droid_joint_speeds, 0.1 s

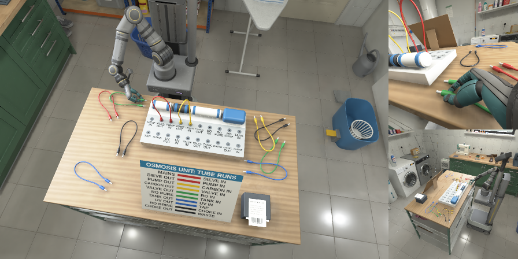R joints 124 37 72 134 35 50 -60, 328 -85 10, 2 80 -59, 100 -3 1, 1, tips 14 29 105, 14 50 106, 5 37 57. Torso joints 467. Base. Camera 1069 313 1191, -45 -5 -89, -14 99 2

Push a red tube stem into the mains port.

[0.08, -0.06, 0.08, 0.01, 0.03, 0.06, 0.02, 1.00, 0.000, 0.000, 0.000, 0.000, 0.000, 0.000, 0.000, 0.000, 0.000, 0.000, 0.000, 0.000, 0.00]
